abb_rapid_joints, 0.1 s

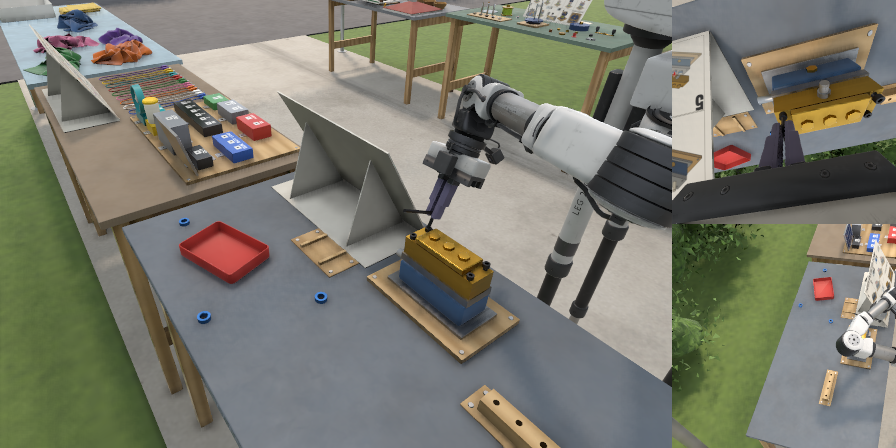R joints -17 111 79 137 88 95 59, 508 -258 165, 41 1 -91, 0 100 1, 5. Torso joints 609. Base. Camera 1080 206 639, -48 -66 -58, -81 59 0
MoveAbsJ [-17.2,111.2,78.8,137.1,88.3,94.9,59.4], vmax, fine, tool0;
g_MoveTo 5.3;
Set_torso [608.9];
Set_base [0.0,0.0,0.0];

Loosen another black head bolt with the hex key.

MoveAbsJ [-18.2,109.4,78.1,135.1,85.5,94.4,62.3], vmax, fine, tool0;
g_MoveTo 0.0;
